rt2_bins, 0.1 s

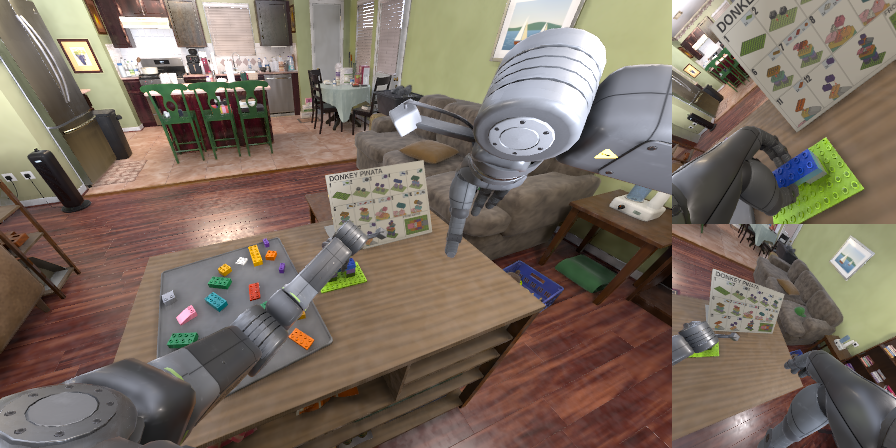R 437 7 427, 0 0 -100, 100 0 0, 96, tips 15 -12 123, 21 106 124, 4 106 125, -13 107 122, -28 104 102. L 616 281 66, 1 0 -100, -71 -70 -1, 29, tips 15 -23 124, 23 -67 125, 6 -68 125, -10 -43 57, -22 -42 51. Base. Camera 73 38 661, 73 35 -59, 43 -90 0

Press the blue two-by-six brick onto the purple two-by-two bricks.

0 128 128 128 128 128 128 0 128 128 128 128 128 128 128 128 128 128 128 128 128 128 128 128 128 130 128 128 128 172 128 129 128 128 128 128 128 128 128 128 128 128 128 128 128 128 128 128
